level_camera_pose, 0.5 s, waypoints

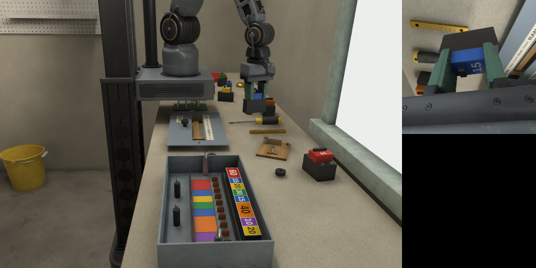R 182 253 1005, 0 100 0, -92 0 -39, 37. Base. Camera 404, 0 37 93, 100 -1 0
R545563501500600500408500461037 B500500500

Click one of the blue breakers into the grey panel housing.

R528563452500600500403500477028
